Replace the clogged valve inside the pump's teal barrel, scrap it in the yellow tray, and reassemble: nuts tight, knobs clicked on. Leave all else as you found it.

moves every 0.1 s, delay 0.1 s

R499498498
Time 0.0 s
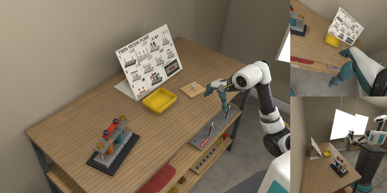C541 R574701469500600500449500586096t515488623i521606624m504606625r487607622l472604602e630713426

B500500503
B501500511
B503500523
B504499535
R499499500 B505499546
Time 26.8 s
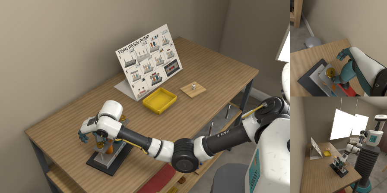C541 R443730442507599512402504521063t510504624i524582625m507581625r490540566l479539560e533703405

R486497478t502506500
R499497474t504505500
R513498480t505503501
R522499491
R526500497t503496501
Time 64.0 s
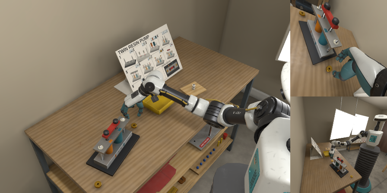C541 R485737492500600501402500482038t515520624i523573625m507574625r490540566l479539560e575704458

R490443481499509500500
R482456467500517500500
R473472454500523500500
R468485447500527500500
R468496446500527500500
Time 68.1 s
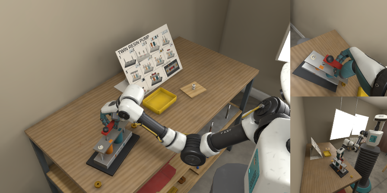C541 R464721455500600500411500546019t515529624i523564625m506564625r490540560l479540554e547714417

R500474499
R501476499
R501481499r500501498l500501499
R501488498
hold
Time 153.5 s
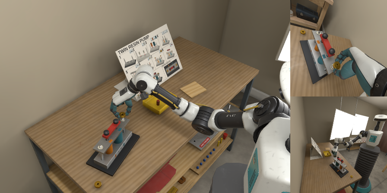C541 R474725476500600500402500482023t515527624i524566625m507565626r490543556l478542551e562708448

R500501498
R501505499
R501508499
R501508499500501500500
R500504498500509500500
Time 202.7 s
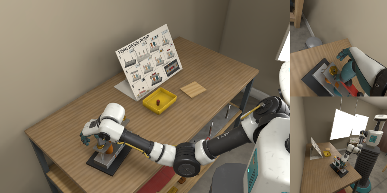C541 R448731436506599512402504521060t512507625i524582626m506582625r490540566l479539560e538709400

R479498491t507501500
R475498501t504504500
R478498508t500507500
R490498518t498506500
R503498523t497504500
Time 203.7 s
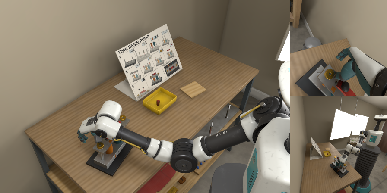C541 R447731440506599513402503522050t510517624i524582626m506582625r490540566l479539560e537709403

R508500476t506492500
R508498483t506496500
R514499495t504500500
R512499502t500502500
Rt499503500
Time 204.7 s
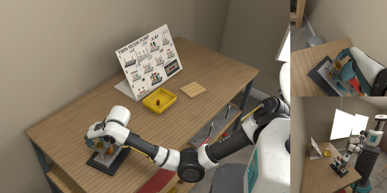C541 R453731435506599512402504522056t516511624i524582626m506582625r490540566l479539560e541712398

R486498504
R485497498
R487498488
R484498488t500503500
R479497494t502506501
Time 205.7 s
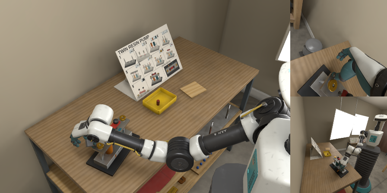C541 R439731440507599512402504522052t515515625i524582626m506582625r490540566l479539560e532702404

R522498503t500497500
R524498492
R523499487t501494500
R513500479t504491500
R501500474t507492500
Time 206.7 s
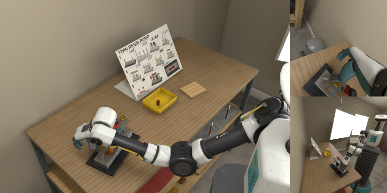C541 R440731434507599512402504522058t519509624i524582626m506582625r490540566l479539560e534704400

R503497523t497503500
R515497516t497501500
R522498503
R524499492t499499500
R523500487t500494501
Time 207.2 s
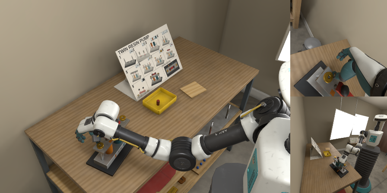C541 R445731441506599513402503522047t512520623i524582626m506582625r490540566l479539560e536707404

R517500480497500501500t503489501
R510500477494500502500t507488501
R510498484492500504500t508494500
R514498497491500505500t505499500
R513498503t500502500
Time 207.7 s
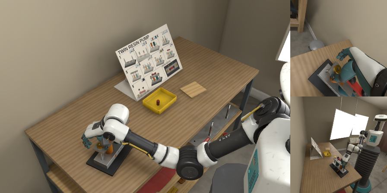C541 R452731434501600503402500521059t517508624i524582626m506582625r490540566l479539560e542713402

R506498502497500501500t498504500
hold
hold
hold
hold
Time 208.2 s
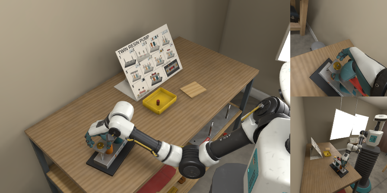C541 R453731435500600500402500521056t515511624i524582626m506582625r490540566l479539560e543714403

Rt500506500i500494500m500494500
Rt500502500i500499500m500499500
Rt500506500i500497500m500497500r500500499l500501498
Ri500494500m500495500r500500501l500501500
Rt500504500i500495500m500495500r500500501
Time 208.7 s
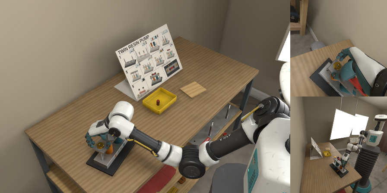C541 R453731435500600500402500521045t515517624i524577626m506577625r490540565l479539559e543714403

Rt500504500i500494500m500495500l500500501
Rt500504500m500496500
Rt500502500m500498500r500500499
Rt500507499i500496499m500496499r500500497l500500498
Rt500501500i500500499m500499500r500500499l500499500
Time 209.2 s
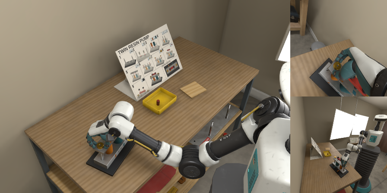C541 R453731435500600500402500521035t515521624i524571626m506572625r490540566l479539560e543714403

R501499499500497500500i500501500r500500501
R501499499500483500500m500501500
R502498499500467500500m500501500
R501497500500458500500
R501497500500458501500
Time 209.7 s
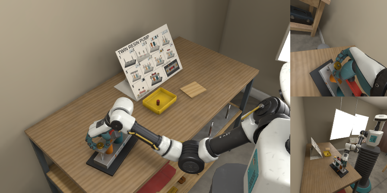C541 R453731435501600500401501484034t515522624i524571625m506571625r490540566l478538560e543713412

R501497499500472501500
R501496498
hold
hold
hold
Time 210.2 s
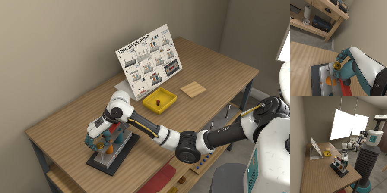C541 R453730435500600500408500460034t515522624i524571625m506571625r490540566l478538560e542710417

hold
Rt500505500i500495500m500495500
hold
Rt500505500i500494500m500495500
Rt500501500i500499500m500501500
Rt502522493i499490497m500491496r500500498l501501499
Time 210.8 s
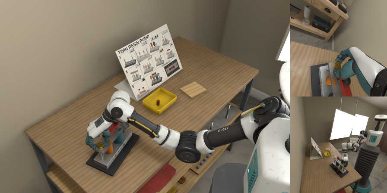C541 R453730435500600500408500460026t515526625i524566626m506567625r490540566l478538560e542710417

Rt505541481i497480492m499481491r500500497l501500497
Rt506548473i496476490m499477489r500500497l501500497
R500497499500503500500t506545476i497477491m499479490r500500497l501500497
R500497499500510500500t506544477m499479490r500500497l501501497
R500498499500526500500t506540480i498479492m498480491r500500497
R500498499500542500500t505534485i495484494m498484494r500500497l500500498
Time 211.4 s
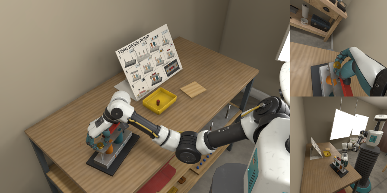C541 R453731435500600500406500465021t515529624i526564625m507565624r490540562l479539556e542711416

R500498498500550500500t505527490i495488496m498488496r500500497l500500498
R500498499501549500500t506519494i497492497m499492497l500500498
R500498500501532500500t508513496i498494498m500494498r500501498l500501498
R500498501501514500500t509510497i498497499m500495498
Rt509512497i498497499m500493498l500501499
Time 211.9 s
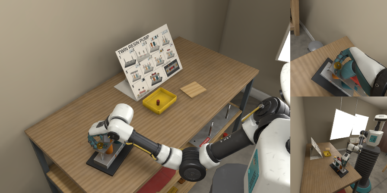C541 R453731435500600500407500536022t512528624i524564625m506566625r491540557l479540552e543714400

Rt508520494i498492498m500491497r499502499l500501500
Rt508531489i498486496m499487495
Rt504516496i499493498m500494498r500501500
Rt500499500i500500499m500501500r501499500l500499500
Rt500497500i500502500m500503500
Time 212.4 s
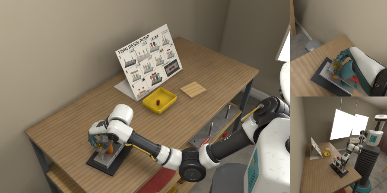C541 R453730435500600500407500538023t514527624i524565625m506565625r490542557l478541552e543714400

Rt500495500i500504500m500505500r500499500
hold
hold
Rt501499500i500502500m500502500r500499502l501499502
Rt501500500r500499506l501499505
R501498499500488500500
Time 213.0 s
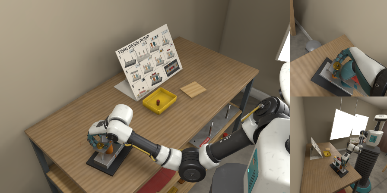C541 R453730435500600500408500538033t514522624i524569625m506570625r491541557l478540552e543714400

R501498499500467500500i500501500
R501498500500450500500r500500502l500500502
R501498500500444500500t501500500r500500502
R501497499500455501500l500500502
R501497498499476501500r499500502l500500502
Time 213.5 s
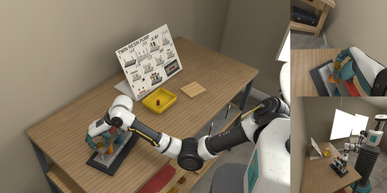C541 R453731436501600501404501472034t515522624i524571625m506571625r491540564l479539558e542711416

hold
hold
R501498499
hold
hold
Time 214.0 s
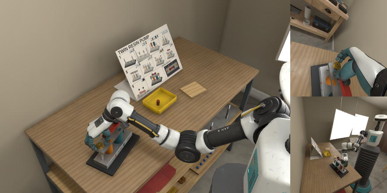C541 R453730435500600500408500460034t515522624i524571625m506571625r490540566l479539559e542710417

hold
hold
Rt500504500i499496500m500496500
hold
Rt500504500
Rt500503500i500497500m500496500
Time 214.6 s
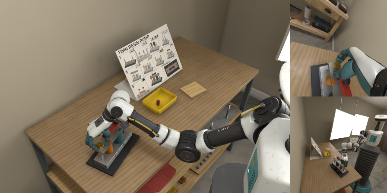C541 R453730435500600500408500460028t515525624i523568625m506568625r490540566l479539559e542710417

Rt500499500i500497500
Rt500509498m500497499
Rt503532488i498486495m500487494r500501498l500500498
Rt507549473i497476490m499478488r500500497l501500497
R501498498500502500500t508552468i496473488m499475486
R500497498500506500500i496472488m499475487r500500497l501501497
R500497497500517500500t507546473i492476490m501478489r500500497
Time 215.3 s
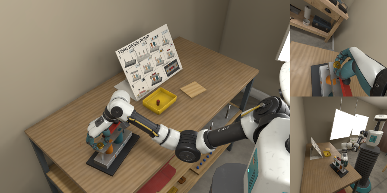C541 R454731436500600500408500462017t515531623i531561624m504564623r490540563l479539557e542710417

R499498497501534500500t507541478i490483493m501480491l500500498
R499498499501547500500t508535484i495483494m502483493r500501497l500500498
R499498501501553500500t510528489i497487496m504487495l500501498
R500498500501543501500t512521493i496492497m500490496r500501497l500501498
R500498500501523501500t514513497i497496499m500493498r500501497l500501498
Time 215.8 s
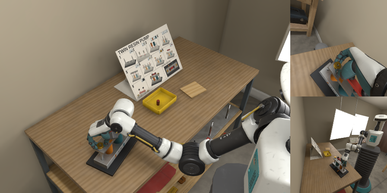C541 R453730435500600499404500527020t507529623i525563625m506566625r490541558l478540553e543714401

Rt512509499i498498500m499495499l500501498
Rt511508499i499499500m499496499r500501499
Rt511513497i498495498m500494498r500502499
Rt507512497i499494498m500496498r500501500
Rt501504500i500498500m500499500
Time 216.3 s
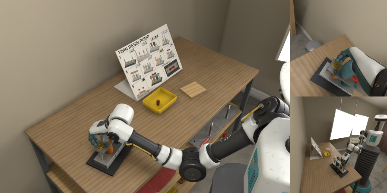C541 R454730436500600500407500537023t514527624i523566625m506564625r490542556l478542551e543714400

Rt498499500i500501500m500502500r500499500
Rt499497500i500503500m500504500r500499500
Rt500495499i500505500m500506500
Rt502495500m500506501r500499504l500499504
Rt502497500m500503501l500499503
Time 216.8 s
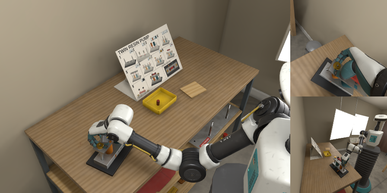C541 R453730435500600500407500538032t512523624i523570626m506569625r490541556l478542551e543714400

Rt502500500r500499507l501498505
R501498500500497500500t501501500l500500503
R501498500500478499500r500499503l500501503
R501498499501457499500r500500502l500500502
R501498500500445500500r500500502l501499503
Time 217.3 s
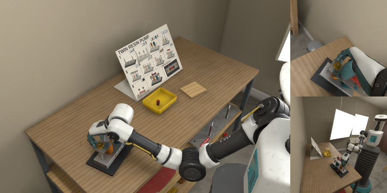C541 R453730435500600500404500527034t514522624i524571626m506571626r490540564l478540557e543714402

R501498499500446501500
R501497499499465501500
hold
hold
hold
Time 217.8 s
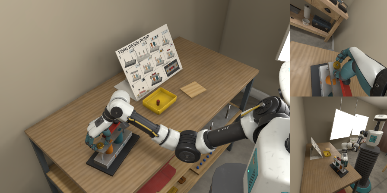C541 R453731436500600500408500460034t514522624i524571626m506571626r490540566l479539559e542710417

hold
hold
hold
hold
Rt501505500i500494500m500494500
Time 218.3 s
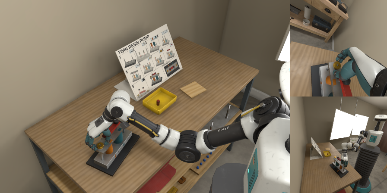C541 R453730435500600500408500460034t514522624i524571626m506571626r490540566l479539559e542710417

hold
Ri500494500m500494500
Rt500504500i500498499m500499499
Rt502520494i499489496m500490495r500500499l500500499
Rt504539482i497479492m499480490r500500497l500500497
R501498499500502500500t506547474i496474490m499476488
R500497499501505500500t506544476i496475490m499478489r500500497l501500497
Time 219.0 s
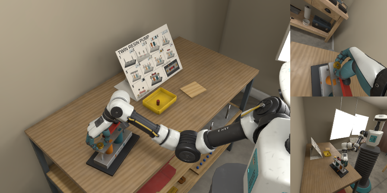C541 R453731435500600500408500460021t515529624i524565625m505564624r490540564l479540558e542710417

R500497499501517500500t506542478r500500497l501501498
R499498500501534500500t505537482i499478492m503481492l501501498
R499498500500547501500t505532486i499481494m506488495r500500497l500500498
R500498499500552501500t506525491i499486496m505491497l500500498
R501498498501542500500t508518495i498490497m501493498r500501497l500500498
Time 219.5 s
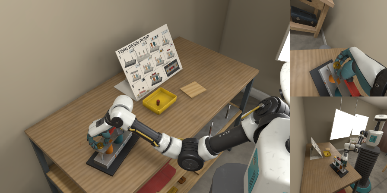C541 R453730435500600500400500500020t510529623i524564625m505563624r491540560l479540554e543714408

R501498498501523500500t511512497i498493498m500495498l500501498
Rt514508499i498495499m500496499r499501498
R501498498500502500500t513506499i498496499m499498499r499501499l500501499
Rt511505500m499499500r499502499
Ri499494498
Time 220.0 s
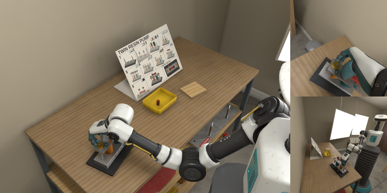C541 R454730436500600500407500538021t510528623i524566626m506563625r490541557l478541552e543714400

Rt506506499i499495499r500501500
Rt499503499i500498500r500499500
R500498497t496501499i500501500m500501500
Rt497498499i500503500m500503500
Rt498496500i500505500m500505500
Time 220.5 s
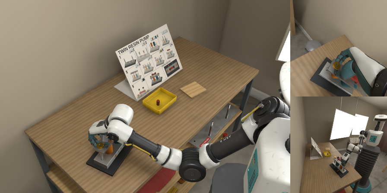C541 R453730436500600500407500538025t511526624i523567626m506564625r490541556l478542551e543714400

Rt502484500i500515499m501518499r500499504l501498502
Rt503484501i500516500m501520500l501497503
Rt504489500m500514500r500501505l500499505
Rm500504500r500500505l500500504
Rt502499500l500499503
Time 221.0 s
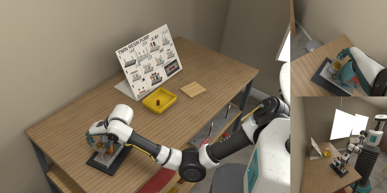C541 R453730435500600500407500538060t514510624i523585626m506585625r490541562l479540556e543714400

R501497499r500499503l501499502
R501489498i500500499r500500502l500500502
R502479498
R509467494
R516458490
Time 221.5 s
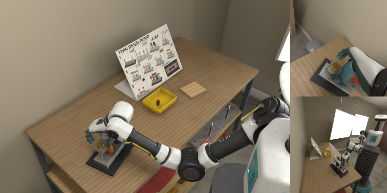C541 R454723435500600500408500538060t515509624i523585625m506584625r490540566l478539559e541712399

R522452487
R523453487
R519462489
R513474492
R507487495
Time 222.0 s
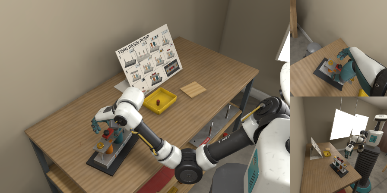C541 R464704430499600500408499538060t515509624i523585625m506584625r490540566l478539559e538709395

hold
hold
hold
hold
hold
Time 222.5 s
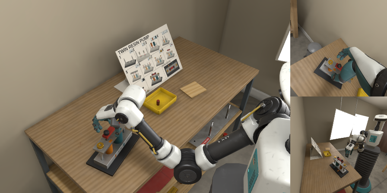C541 R464703430500600500408500538060t515509624i523585625m506584625r490540566l478539559e537708394

hold
hold
hold
hold
hold
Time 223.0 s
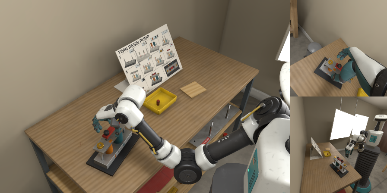C541 R464703430500600500407500538060t515509624i523585625m506584625r490540566l478539559e537708394

done
